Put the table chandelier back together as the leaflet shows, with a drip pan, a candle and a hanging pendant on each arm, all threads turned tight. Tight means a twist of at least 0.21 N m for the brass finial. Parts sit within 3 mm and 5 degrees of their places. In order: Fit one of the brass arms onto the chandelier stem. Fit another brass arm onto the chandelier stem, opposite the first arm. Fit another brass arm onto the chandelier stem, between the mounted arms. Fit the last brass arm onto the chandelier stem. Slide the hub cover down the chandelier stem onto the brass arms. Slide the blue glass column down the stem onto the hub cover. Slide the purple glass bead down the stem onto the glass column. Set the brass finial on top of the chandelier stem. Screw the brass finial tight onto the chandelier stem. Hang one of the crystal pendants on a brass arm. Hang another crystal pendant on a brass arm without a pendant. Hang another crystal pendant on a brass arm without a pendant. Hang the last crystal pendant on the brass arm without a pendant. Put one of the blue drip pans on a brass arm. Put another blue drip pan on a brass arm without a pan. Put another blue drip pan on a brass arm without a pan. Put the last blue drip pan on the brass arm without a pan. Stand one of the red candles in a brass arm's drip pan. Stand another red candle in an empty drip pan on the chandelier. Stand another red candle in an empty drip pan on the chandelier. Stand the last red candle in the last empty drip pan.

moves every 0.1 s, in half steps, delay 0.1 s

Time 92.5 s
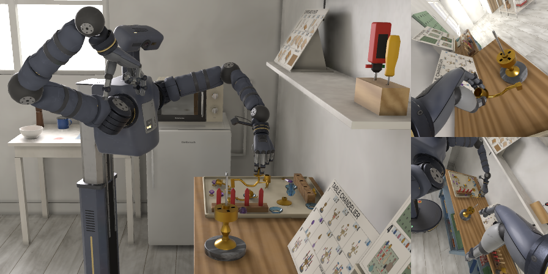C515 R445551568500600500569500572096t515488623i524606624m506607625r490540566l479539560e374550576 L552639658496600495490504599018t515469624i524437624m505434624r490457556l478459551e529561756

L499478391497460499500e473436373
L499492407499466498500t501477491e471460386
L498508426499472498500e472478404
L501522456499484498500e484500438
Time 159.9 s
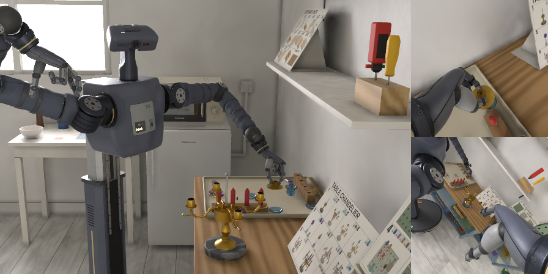C515 R397552568500600500591500542096t515488623i524606624m506607625r490540566l479539560e335550600 L575666706492592462402500520009t516470624i515437625m507455562r490457556l478458551e518589793

L445440409498552501500t501482494i503519494
L445442409500552500500t501484495i503517494
L443442410500552500500t501485495e529552461
L442440408500552500500t502486496i502515495
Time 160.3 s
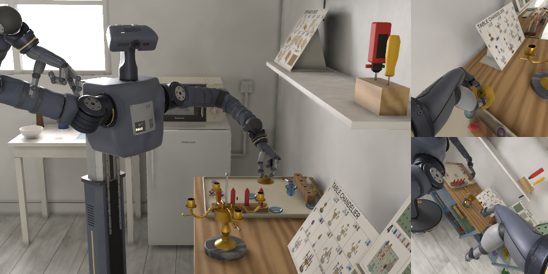C515 R397552568500600500591500542096t515488623i524606624m506607625r490540566l479539560e335550600 L562653686478592468417500556008t515469624i516436625m507455562r490457556l478458551e521596789

L442440408500552500500t502487496
L442442408498552501500t502486496
L445442409498552501500i502514496
L445442409500552500500
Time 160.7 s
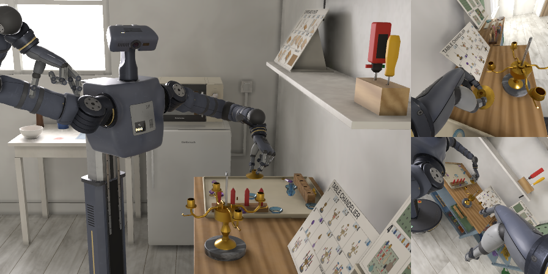C515 R397551568500600500591500542096t515488623i524606624m506607625r490540566l479539560e335550600 L549640666467592479446500584009t515470624i515437625m507455562r490457556l478458551e531609774

L442442408500552500500
L441440407500552500500
L442442408500550500500t501488496i502513496
L443444413500548500500t501488497i502512496
